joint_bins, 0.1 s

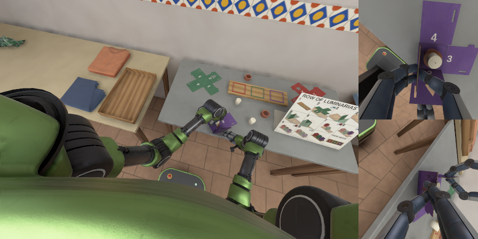R joints 12 -11 107 4 -94 -64, 451 -200 82, 43 56 -71, 43 57 70, 0, tips 0 23 139, 12 19 156, -12 24 157. L joints -34 15 83 12 -60 161, 521 -103 101, 0 0 -100, 63 -78 0, 0, tips 0 5 142, 12 -8 145, -12 -7 145. Torso joints 723. Base. Camera 92 16 908, 43 12 -90, 27 -96 0

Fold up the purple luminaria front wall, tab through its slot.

128 128 128 128 128 128 0 128 128 128 128 128 128 128 127 128 128 128 128 128 128 128 0 128 128 128 128 128 128 128 128 128 128 128 128 128
